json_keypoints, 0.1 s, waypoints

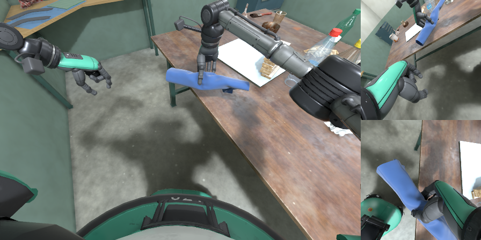R 551 -47 154, -57 1 -82, 82 -2 -57, 27, tips 20 18 125, 19 63 127, 4 58 127, -13 55 122, -28 52 109. L 443 304 194, -1 0 -100, -70 72 0, 20, tips 15 -22 124, 16 -72 125, 6 -43 74, -10 -41 66, -21 -39 60. Base. Head 4 52. Camera 110 5 526, 55 4 -83, 6 -100 -1
{"right": {"points": [619.3, -48.5, 252.5, 531.6, -46.8, 167.3, 570.6, -47.8, 140.3], "thumb": [20.1, 18.0, 124.8], "index": [18.8, 62.8, 126.7], "middle": [4.4, 58.2, 126.6], "ring": [-12.5, 55.2, 122.1], "little": [-28.1, 51.6, 109.4]}, "left": {"points": [444.5, 304.4, 313.6, 429.4, 318.3, 193.7, 457.6, 289.3, 193.6], "thumb": [14.6, -22.1, 123.8], "index": [15.6, -71.7, 125.2], "middle": [6.0, -43.5, 74.1], "ring": [-9.9, -40.6, 66.0], "little": [-21.4, -39.1, 59.7]}, "base": [0.0, 0.0, 0.000], "head": [0.064, 0.903]}

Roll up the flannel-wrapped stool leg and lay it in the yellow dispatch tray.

{"right": {"points": [618.6, -48.2, 252.9, 537.4, -46.5, 163.0, 565.1, -47.1, 144.2], "thumb": [18.2, 52.8, 114.5], "index": [19.5, 40.8, 118.7], "middle": [4.7, 46.2, 121.2], "ring": [-11.9, 50.6, 120.2], "little": [-27.0, 52.9, 109.6]}, "left": {"points": [444.7, 304.1, 313.7, 429.9, 317.8, 193.8, 457.5, 289.3, 193.6], "thumb": [14.6, -22.2, 123.9], "index": [15.2, -71.2, 125.1], "middle": [5.9, -43.6, 74.1], "ring": [-9.9, -40.7, 66.2], "little": [-20.7, -39.4, 58.9]}, "base": [5.1, 1.1, 0.004], "head": [0.063, 0.900]}
